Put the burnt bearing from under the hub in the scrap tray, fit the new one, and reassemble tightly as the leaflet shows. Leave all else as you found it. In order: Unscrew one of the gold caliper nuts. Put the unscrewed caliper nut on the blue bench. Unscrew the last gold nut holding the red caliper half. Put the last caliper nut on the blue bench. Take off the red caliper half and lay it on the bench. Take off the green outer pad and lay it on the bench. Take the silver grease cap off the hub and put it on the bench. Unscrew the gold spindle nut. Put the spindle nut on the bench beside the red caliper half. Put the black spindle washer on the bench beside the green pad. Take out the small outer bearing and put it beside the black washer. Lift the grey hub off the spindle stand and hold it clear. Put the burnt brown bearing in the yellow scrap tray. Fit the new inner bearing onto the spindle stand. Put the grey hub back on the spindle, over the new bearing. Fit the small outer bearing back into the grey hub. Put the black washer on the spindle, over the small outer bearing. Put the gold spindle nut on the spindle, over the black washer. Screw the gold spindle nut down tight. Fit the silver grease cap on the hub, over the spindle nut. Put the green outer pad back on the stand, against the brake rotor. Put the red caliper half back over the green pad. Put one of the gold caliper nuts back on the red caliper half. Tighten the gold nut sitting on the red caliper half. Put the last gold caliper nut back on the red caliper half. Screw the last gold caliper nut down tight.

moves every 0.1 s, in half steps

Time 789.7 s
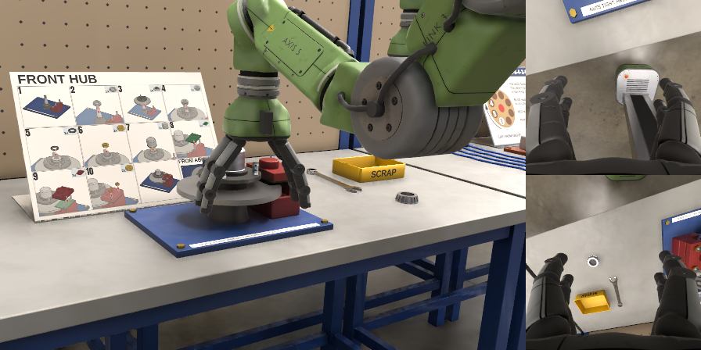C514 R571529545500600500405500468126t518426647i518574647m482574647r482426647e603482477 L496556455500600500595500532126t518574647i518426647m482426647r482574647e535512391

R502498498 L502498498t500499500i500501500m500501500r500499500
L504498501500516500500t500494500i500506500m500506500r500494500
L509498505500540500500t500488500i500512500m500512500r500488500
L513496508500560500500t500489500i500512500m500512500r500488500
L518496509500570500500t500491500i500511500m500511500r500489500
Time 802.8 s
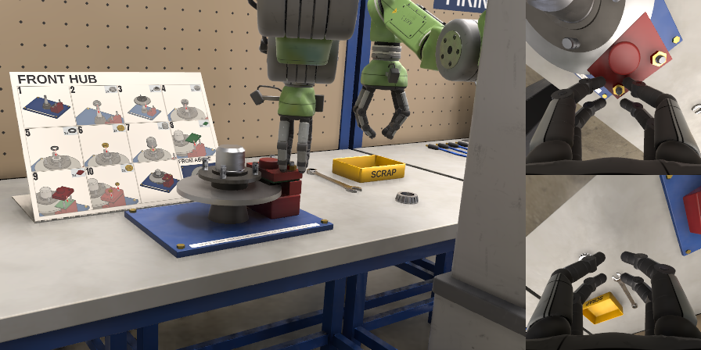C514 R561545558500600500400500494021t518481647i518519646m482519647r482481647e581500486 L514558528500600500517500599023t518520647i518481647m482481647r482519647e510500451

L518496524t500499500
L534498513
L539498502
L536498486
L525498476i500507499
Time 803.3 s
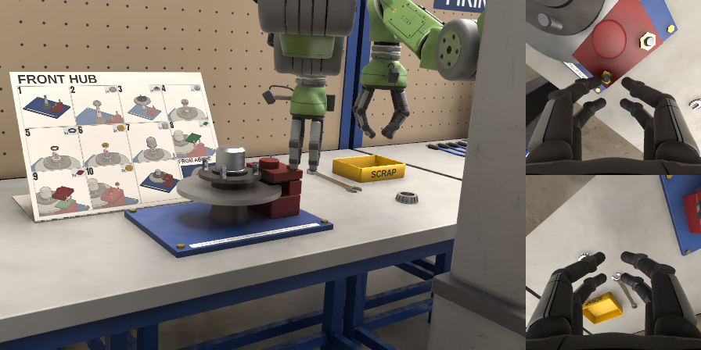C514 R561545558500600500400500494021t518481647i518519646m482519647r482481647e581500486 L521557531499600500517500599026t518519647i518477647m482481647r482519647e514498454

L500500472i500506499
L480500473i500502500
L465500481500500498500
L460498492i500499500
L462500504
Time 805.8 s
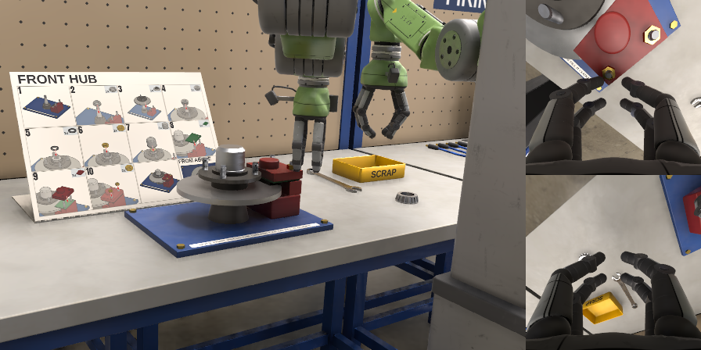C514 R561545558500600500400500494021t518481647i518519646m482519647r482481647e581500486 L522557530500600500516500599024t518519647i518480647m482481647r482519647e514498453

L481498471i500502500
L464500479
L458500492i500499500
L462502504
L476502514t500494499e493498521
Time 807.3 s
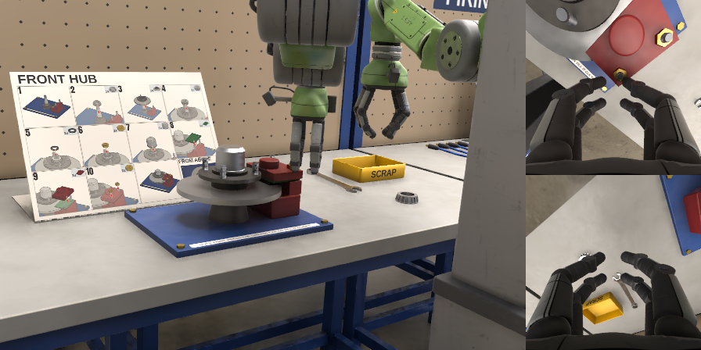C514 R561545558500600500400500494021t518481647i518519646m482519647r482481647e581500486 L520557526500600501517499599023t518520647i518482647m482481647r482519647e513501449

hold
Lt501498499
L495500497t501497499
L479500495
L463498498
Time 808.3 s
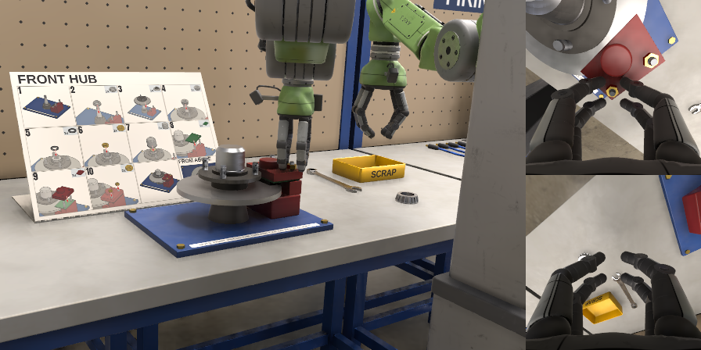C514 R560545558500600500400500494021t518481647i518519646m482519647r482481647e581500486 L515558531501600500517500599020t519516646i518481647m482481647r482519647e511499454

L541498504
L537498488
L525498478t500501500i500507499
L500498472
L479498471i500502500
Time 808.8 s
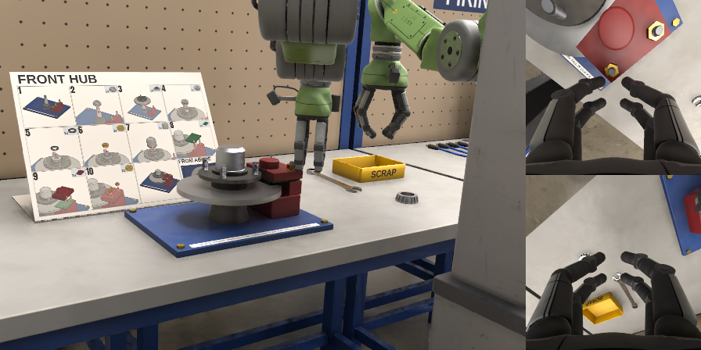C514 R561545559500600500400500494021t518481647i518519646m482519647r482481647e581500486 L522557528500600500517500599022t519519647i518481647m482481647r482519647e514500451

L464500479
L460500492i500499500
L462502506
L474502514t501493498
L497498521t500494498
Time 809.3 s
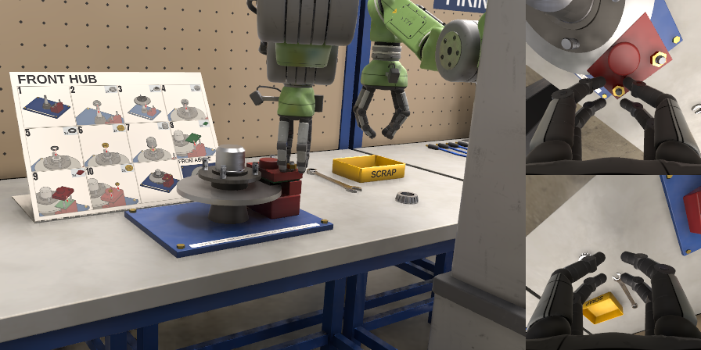C514 R561545559500600500400500494021t518481647i518519646m482519647r482481647e581500486 L514558528500600500517500599023t519520647i518481647m482481647r482519647e510501451

L520498523t500499500
L535498515
L539498502
L537498488
L525498478i500507499
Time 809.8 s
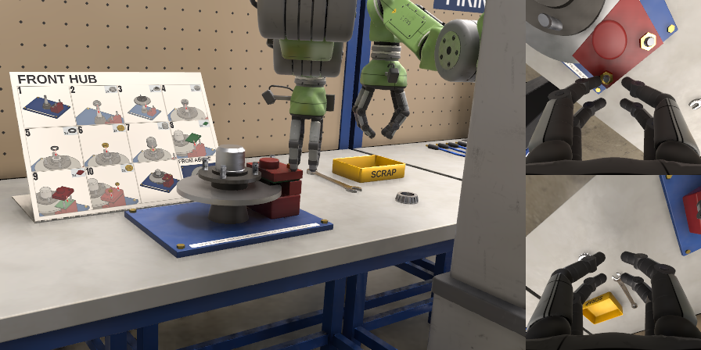C514 R561545558500600500400500494021t518481647i518519646m482519647r482481647e581500486 L521557531500600500517500599026t519519647i518477648m482481647r482519647e513499454

L502498471i500506499
L481500471i500502499
L464500479
L458498492i500499500
L460500506
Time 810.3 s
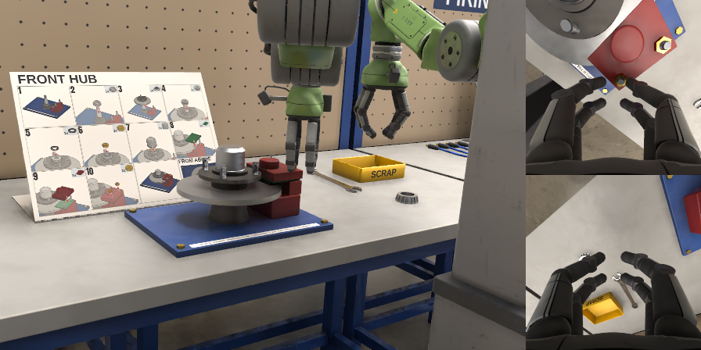C514 R561545558500600500400500494021t518481647i518519646m482519647r482481647e581500486 L517557526500600501517499599027t518525648i518482646m482481647r482519647e511501449

L474502516t501493498
L497498523t500495498
L520498521t500499499
L534498513t500501500
L539498502
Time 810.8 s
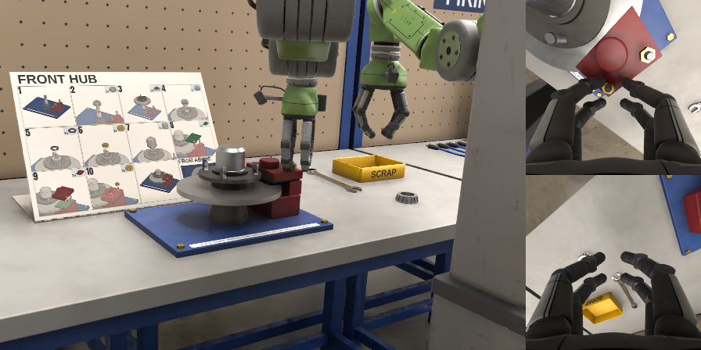C514 R560545559500600500400500494021t518481647i518519646m482519647r482481647e581500486 L517558531500600500517500599024t519518646i518479647m482481647r482519647e512498454

L537498488
L525498478i500507498
L500498472i500506499
L479500471i500502500
L464500479i500499500
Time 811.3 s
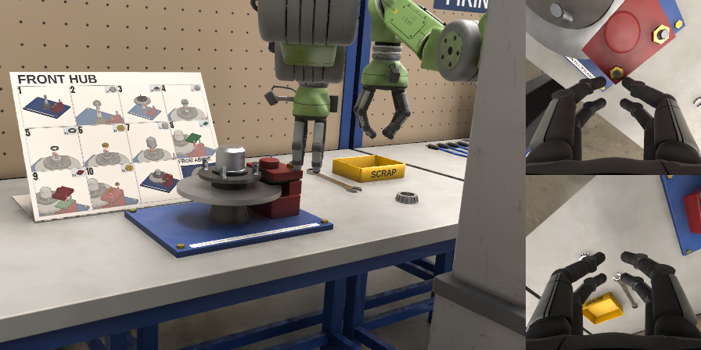C514 R561545559500600500400500494021t518481647i518519646m482519647r482481647e581500486 L521557527500600500517500599021t519519646i518482646m482481647r482519647e513501450

L460498492i500499500
L462500506
L476502516t500493498
L497500523t500494499
L518496524t500499500
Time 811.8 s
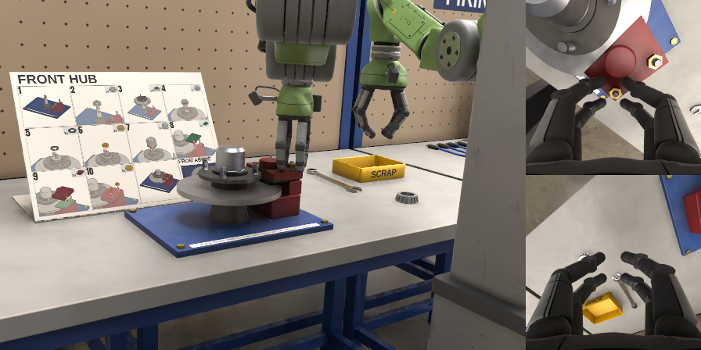C514 R560545558500600500400500494021t518481647i518519646m482519647r482481647e581500486 L514558530501600500517500599021t518518646i518481646m482481647r482519647e510499452

L534496513
L541498502
L535498488
L523498478i500506499
L500498472i500505499
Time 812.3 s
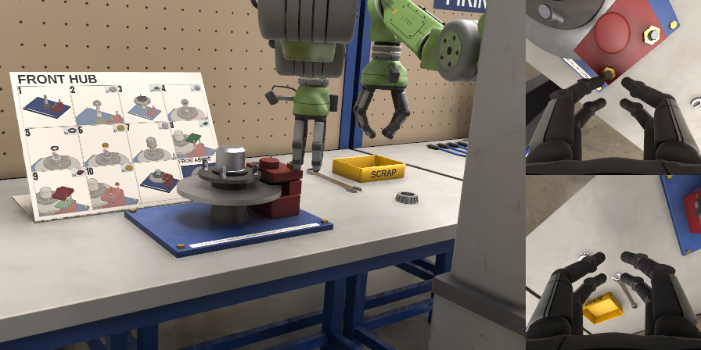C514 R561545558500600500400500494021t518481647i518519646m482519647r482481647e581500486 L522557530500600500516500599023t518519646i518480647m482481647r482519647e514499453

L481500471i500502500
L466500479i500501500
L460500492i500499500
L460500506
L472500515t501493498
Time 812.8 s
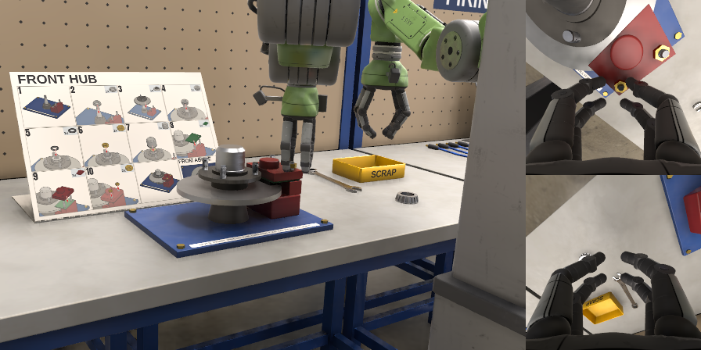C514 R561545559500600500400500494021t518481647i518519646m482519647r482481647e581500486 L515557527500600500517500599026t518522647i518481646m482481647r482519647e511501450

L487498510t500494499
L496498503t500499500
hold
hold
Lt500501500
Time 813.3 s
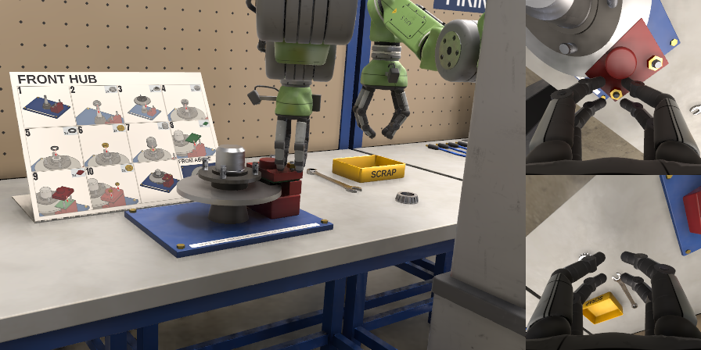C514 R561545558500600500400500494021t518481647i518519646m482519647r482481647e581500486 L514557529500600500517500599022t519518646i518481646m482481647r482519647e510500451

hold
hold
L509498509
L523498517
L535498515
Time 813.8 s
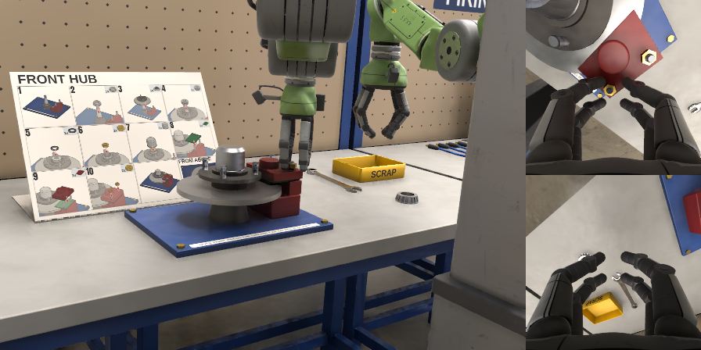C514 R561545558500600500400500494021t518481647i518519646m482519647r482481647e581500486 L516558531500600500517500599023t519519646i518480647m482481647r482519647e511499454

L539498502
L535498488i500503500
L525498478i500507499
L502498471i500506499
L481500471i500502499
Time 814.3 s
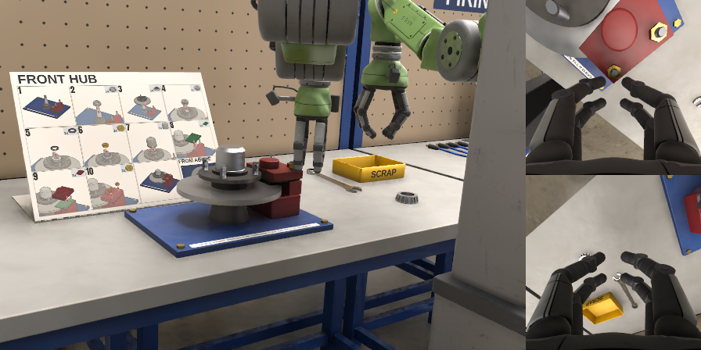C514 R561545559500600500400500494021t518481647i518519646m482519647r482481647e581500486 L522557527500600500517500599021t519519646i518482647m482481647r482519647e514499451

L464500479
L458498492i500499500
L462500506
L476502516t501493498
L497498523t500494499
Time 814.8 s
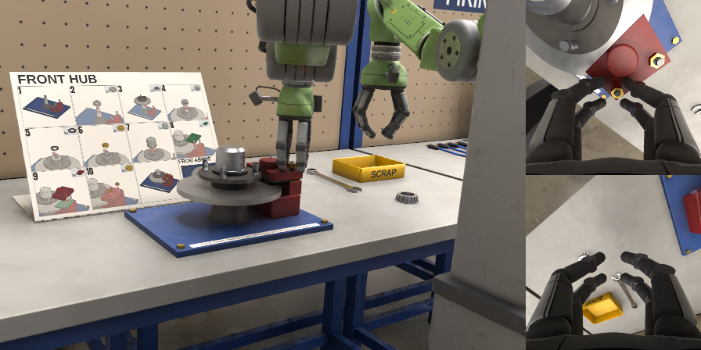C514 R560545559500600500400500494021t518481647i518519646m482519647r482481647e581500486 L514558529501600500517500599022t519519646i518481646m482481647r482519647e510500451

L518496522t500499500
L534498513
L541498502
L535498488t500501500
L523498478i500506499
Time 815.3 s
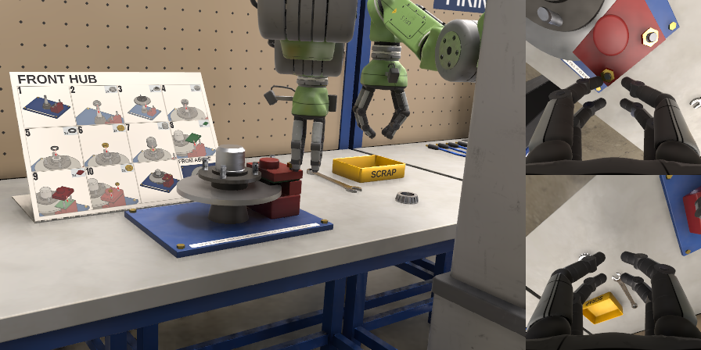C514 R561545558500600500400500494021t518481647i518519646m482519647r482481647e581500486 L522557530500600500516500599024t519519646i518479647m482481647r482519647e513498454

L500498472i500505499
L482498473i500502500
L464500479
L458500492i500499500
L462500506
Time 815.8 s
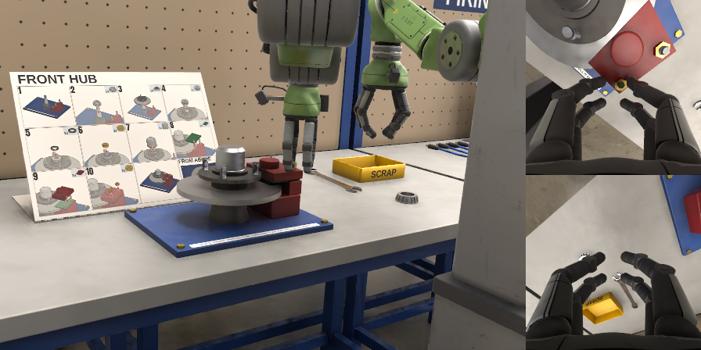C514 R561545559500600500400500494021t518481647i518519646m482519647r482481647e581500486 L516557527500600500517500599027t518524648i518481647m482481647r482519647e511501449

L476502516t501493498
L497498523t500495499
L518498522t500499500
L534498513
L541498502
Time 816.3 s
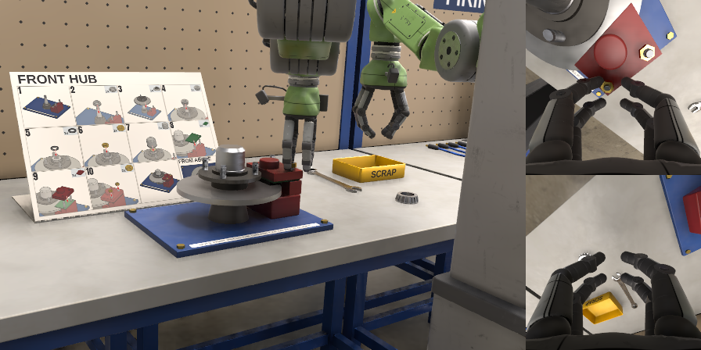C514 R560545559500600500400500494021t518481647i518519646m482519647r482481647e581500486 L518558531500600500516500599026t519518646i518477647m482481647r482519647e512498454

L537496488t500501500
L523498478i500507499
L500500472
L481500471i500502500
L464500479
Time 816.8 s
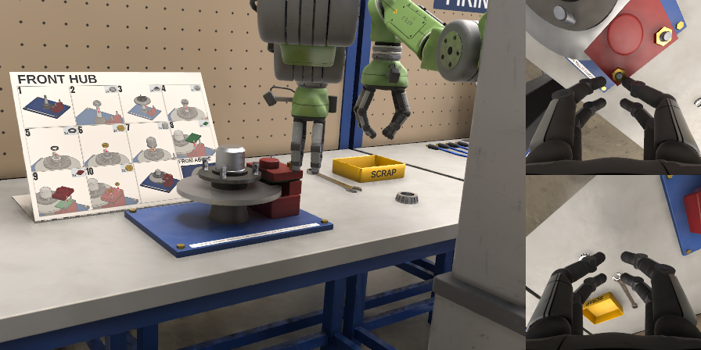C514 R561545559500600500400500494021t518481647i518519646m482519647r482481647e581500486 L520557526500600501517499599023t518520647i518482647m482481647r482519647e513500449

L458498492i500499500
L460500506
L476500516t500493499
L499498522t500496499
L518498522t500499500
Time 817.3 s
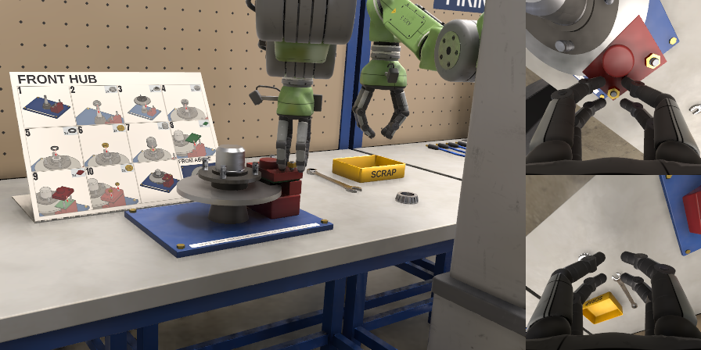C514 R560545558500600500400500494021t518481647i518519646m482519647r482481647e581500486 L515558530500600500517500599022t518518646i518481647m482481647r482519647e510499452

L533498515
L539496502
L535498488
L521500478i500507499
L499500470
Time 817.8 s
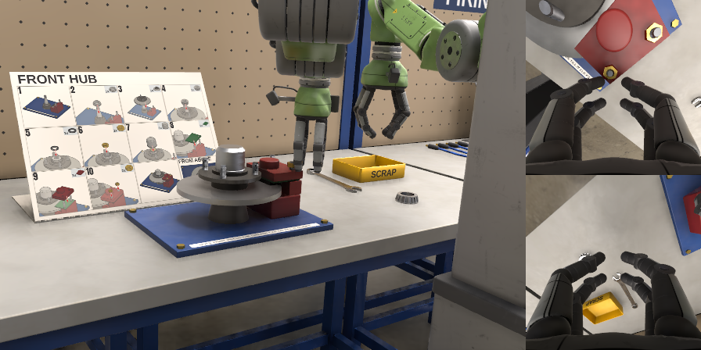C514 R561545559500600500400500494021t518481647i518519646m482519647r482481647e581500486 L522558529500600500516500599022t518518647i518481647m482481647r482519647e514498453

L481498471i500501500
L466498479
L460498492
L464500506
L476502516t500493498
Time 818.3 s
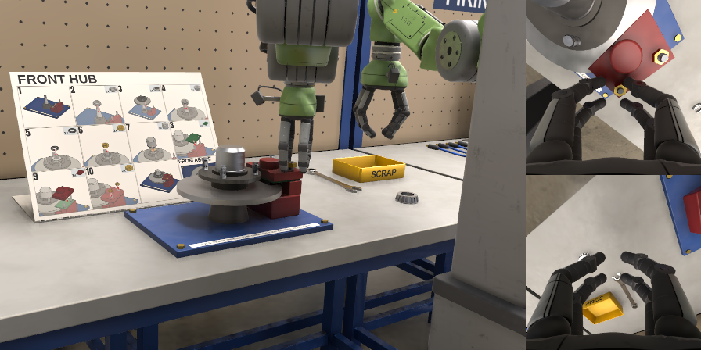C514 R561545559500600500400500494021t518481647i518519646m482519647r482481647e581500486 L515558528500600500517500599023t518520647i518481647m482481647r482519647e511500449

L497498523
L518498522t500499500
L535498515t500501500
L539498502
L534498487
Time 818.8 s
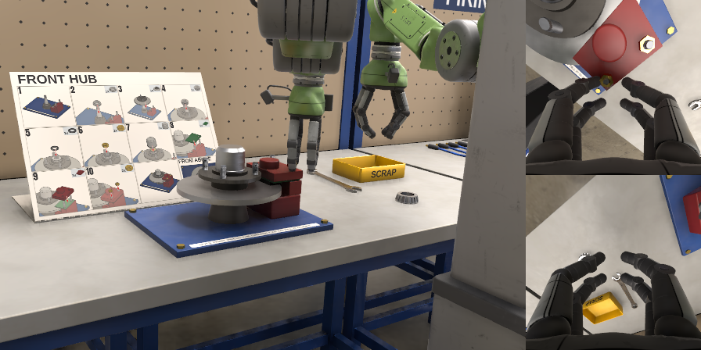C514 R561545558500600500400500494021t518481647i518519646m482519647r482481647e581500486 L521557531500600500516500599027t518519646i518476648m482481647r482519647e513497454

L521500478i500507498
L491498483i500504499
L470496491i500501500
L475498496
L489500498
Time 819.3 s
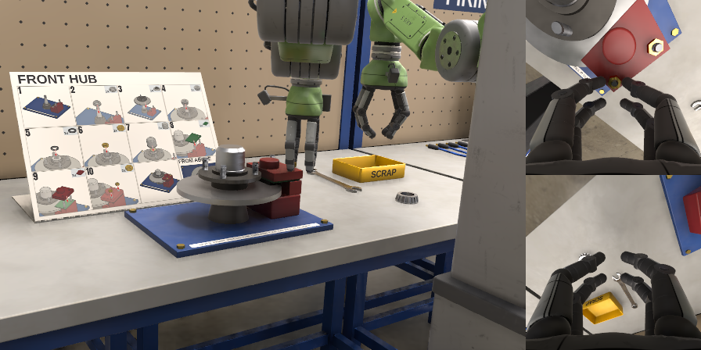C514 R561545558500600500400500494021t518481647i518519646m482519647r482481647e581500486 L518557529500600500517500599022t518519646i518481647m482481647r482519647e512499451

hold
hold
L502498500500486500500t500498500i500503500m500503500r500497500
L500498502500470500500t500496500i500505500m500505500r500495500
L498496502500464500500t500496500i500505500
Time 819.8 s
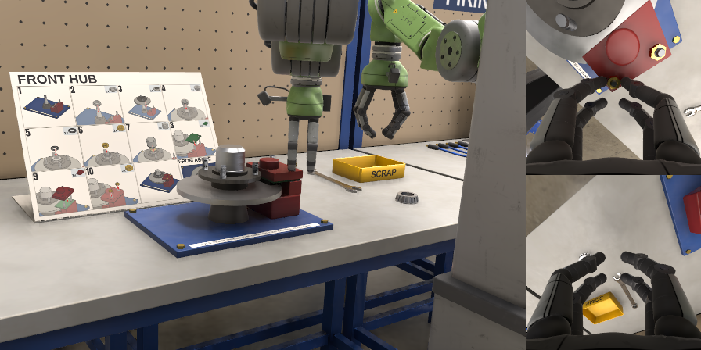C514 R561545559500600500400500494021t518481647i518519646m482519647r482481647e581500486 L518557530500600500503500600017t518517646i518484647m482484647r482516647e512498452

L498496502500464500500t500496500i500505500m500505500r500495500
L498498502500466500500t500499500i500504499m500503499r500497499
L498500502500466500500t500494497i500511495m500509496r500491496
L498500502500464500500t500489495i500518492m500515493r500485493
L498498502500466500500t500487494i500519491m500516492r500484492
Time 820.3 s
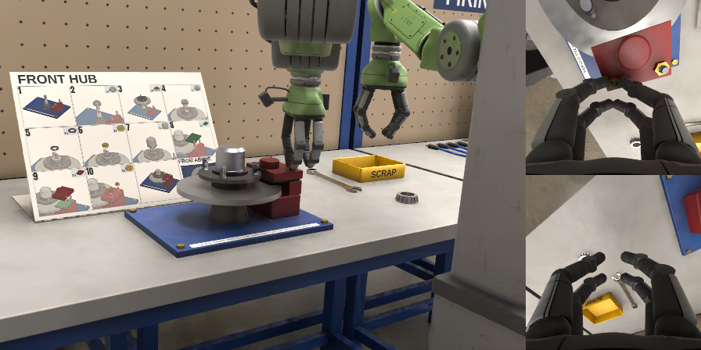C514 R561545559500600500400500494021t518481647i518519646m482519647r482481647e581500486 L518557531500600500470500596013t518515646i518487646m482494643r482506643e512496454

L498496500502480500500t500486495i500519492m500512495r500488495
hold
hold
L499498496500500500500
hold
L500498498500498500500
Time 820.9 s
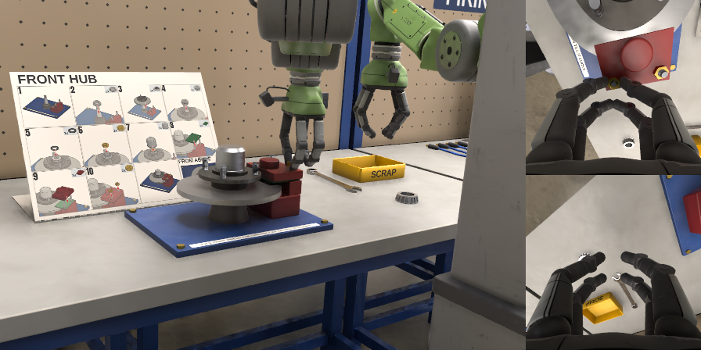C514 R561545559500600500400500494021t518481647i518519646m482519647r482481647e581500486 L518557531500600500465500594012t518514646i518486646m482494644r482506644e512496454

L498488498500488500500
L498474500500480500500
L498454498500484500500
L497440496
L495428493
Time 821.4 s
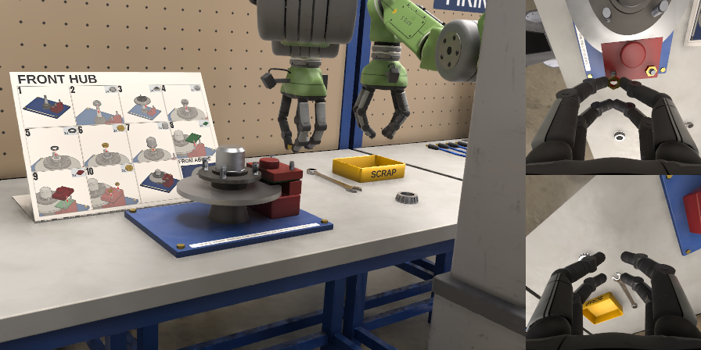C514 R561545559500600500400500494021t518481647i518519646m482519647r482481647e581500486 L517547531500600500455500589012t518514646i518486646m482494644r482506644e512492454

L484426486
L461446472498498500500
L436472455
L416490442498496500500
L405498434500496500500
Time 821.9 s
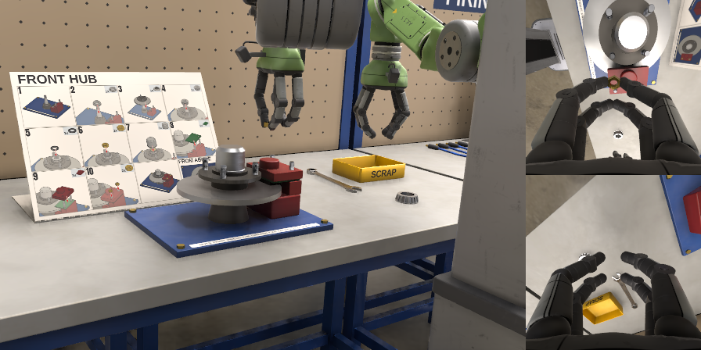C514 R561545559500600500400500494021t518481647i518519646m482519647r482481647e581500486 L503537522500600501453500588012t518514646i518486646m482494644r482506644e507489447

L402502432500496500500
L402502432498496500500
L402502432498496500500
L402502432498496502500
L402502432498494502500
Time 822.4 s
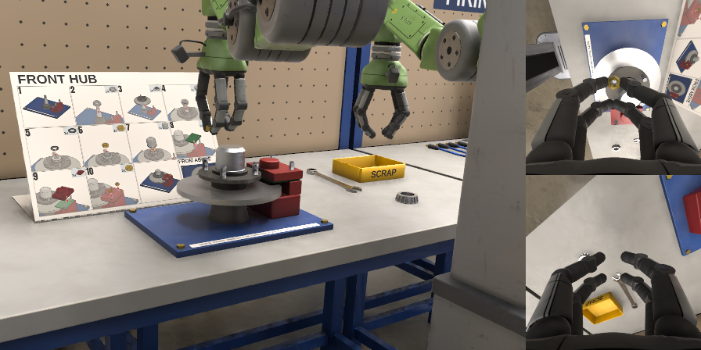C514 R561545558500600500400500494021t518481647i518519646m482519647r482481647e581500486 L477537505500600501449499586012t518514646i518486646m482494644r482506644e499493433

L402502432
L402502432498496500500
L403506434498496500500
L407520438498496502500
L418542442498496502500
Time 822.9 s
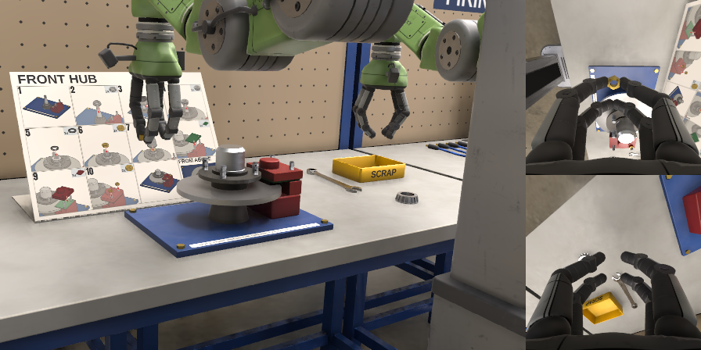C514 R561545558500600500400500494021t518481647i518519646m482519647r482481647e581500486 L452540488500600500446500584012t518514646i518486646m482494644r482506644e493496425

L441570457
L463592471500498502500
L483606484500498502500
L495606495
L502590498
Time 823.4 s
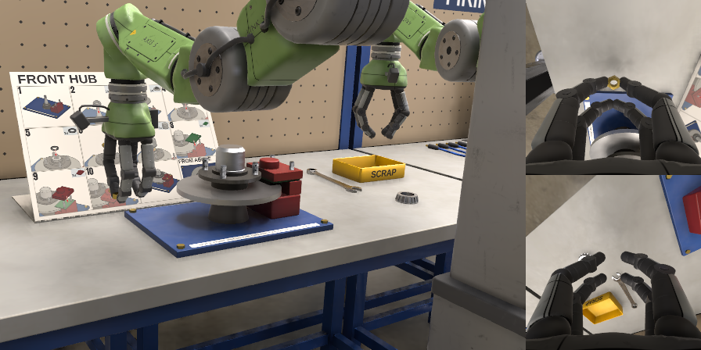C514 R561545558500600500400500494021t518481647i518519646m482519647r482481647e581500486 L445565483501600500445501583012t518514646i518486646m482494644r482506644e492507422

L502572500
L502552500
L502532500
L504514497
hold
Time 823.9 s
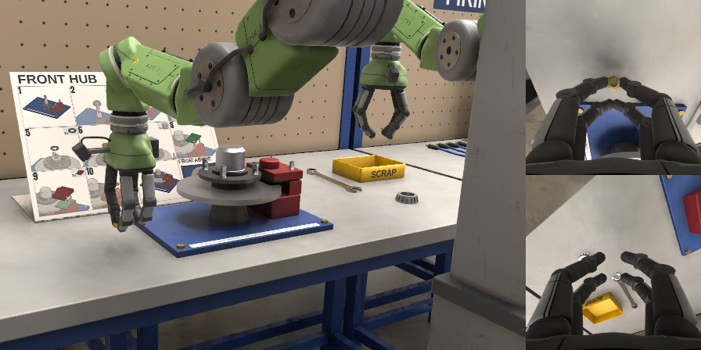C514 R560545558500600500400500494021t518481647i518519646m482519647r482481647e581500486 L445575483500600500445500583012t518514646i518486646m482494644r482506644e492512421

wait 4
L500500500
hold
hold
hold
L502508498
